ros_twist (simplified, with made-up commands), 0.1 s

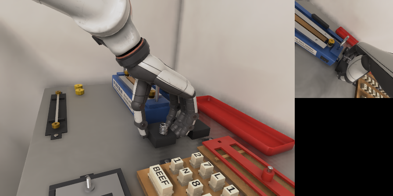R 571 -161 26, -1 0 -100, 96 -29 -1, 49, tips 21 30 177, 30 101 178, 6 100 178, -18 99 173, -40 98 155. Base. Camera 270 -430 266, 64 67 -38, 73 -68 5

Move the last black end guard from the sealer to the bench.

twist: {linear: {x: 0.000, y: 0.000, z: 0.000}, angular: {x: 0.00, y: 0.00, z: 0.00}}
gripper: {position: 0.034}
thumb: {thumb_x: 0.000, thumb_y: 0.000, thumb_z: 0.000}
index: {index_x: 0.000, index_y: 0.000, index_z: 0.000}
middle: {middle_x: 0.000, middle_y: 0.000, middle_z: 0.000}
ring: {ring_x: 0.000, ring_y: 0.000, ring_z: 0.000}
little: {little_x: 0.000, little_y: 0.000, little_z: 0.000}
cmd_vel: {linear: {x: 0.000, y: 0.000}, angular: {z: 0.00}}
